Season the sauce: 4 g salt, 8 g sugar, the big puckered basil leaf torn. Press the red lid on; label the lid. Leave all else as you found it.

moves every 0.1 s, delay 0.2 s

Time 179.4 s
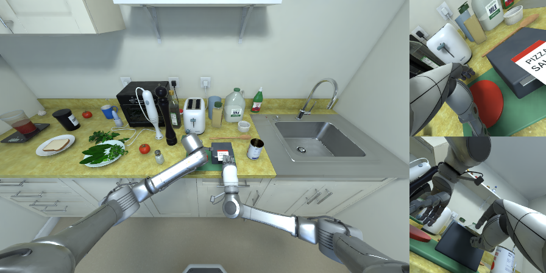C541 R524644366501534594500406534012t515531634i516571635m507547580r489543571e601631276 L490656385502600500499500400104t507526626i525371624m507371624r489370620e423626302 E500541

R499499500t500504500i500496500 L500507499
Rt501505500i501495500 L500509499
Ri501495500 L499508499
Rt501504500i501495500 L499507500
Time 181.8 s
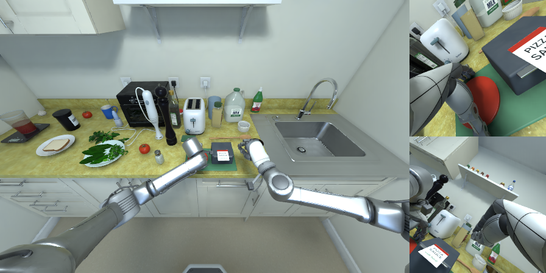C541 R540616364475557578483418555000t517541634i518554635m507548570r489545562e635596275 L489663385502600500499500400104t507528625i525371624m507370624r489370620e424627300 E500541

Rm500499503 Lt500501499
Ri501498499r500500502
Rm500500502
Rt501504499i501498499r500499501
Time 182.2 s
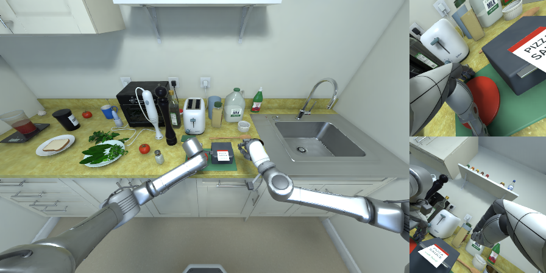C541 R540616364475557578483418555000t517541634i518554635m507547572r489545564e635596275 L490663385502600500499500400104t507527625i525371624m506370624r489370620e424627300 E500541

Lt500503498
hold
Lt500504498
Ri500501500
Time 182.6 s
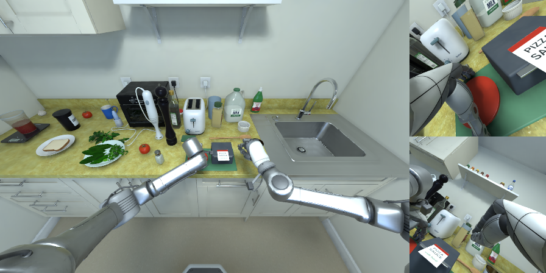C541 R540616364475557578483418555000t517540634i519552635m507548573r489545565e635596275 L490663385502600500499500400104t507526626i525371624m507370624r489370620e424627300 E500541

Rt501505499 Lt499505497
Rt501504499
hold
Lt500498501
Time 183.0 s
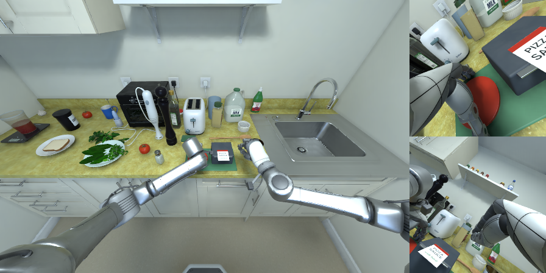C541 R540616364475557578483418555000t517540634i519552635m507548573r489545565e635596275 L490663385502600500499500400104t506531623i525371624m506371624r489370620e424627300 E500541

Lt500497502m500499500
hold
Ri500502500 Lt500500501
Li500501500m500501500
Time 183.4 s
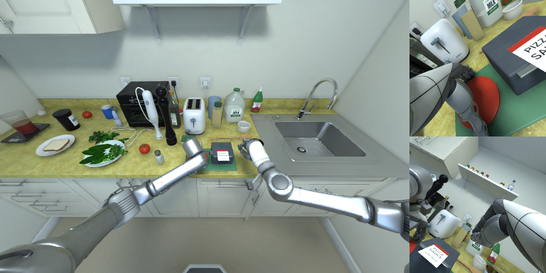C541 R540616364475557578483418555000t517540634i519552635m507548573r489545565e635596275 L490663385502600500499500400104t507529624i525371624m506370624r489370620e424627300 E500541

Lt499496502i500503501m500502501
Lt499494502i500505502m500503501
Lt499493503
R499499499 Lt499494503
